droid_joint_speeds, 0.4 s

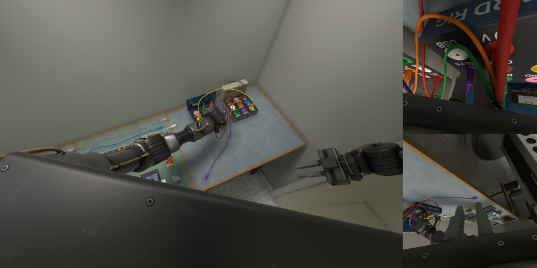R joints 73 77 -99 121 -47 17 -146, 340 -318 213, -8 64 -77, -99 -12 0, 21. L joints 33 -1 -53 62 19 -57 39, 671 41 62, 69 3 -73, -4 100 0, 12. Torso joints 880. Base. Head 12 60. Camera 117 13 758, 49 10 -87, 20 -98 0

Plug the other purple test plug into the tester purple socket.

[0.00, -0.07, 0.00, 0.01, -0.03, -0.03, 0.00, 0.76, 0.00, 0.01, 0.00, 0.02, 0.00, -0.02, 0.00, 0.76, -0.001, 0.000, 0.000, 0.000, 0.00, 0.00]
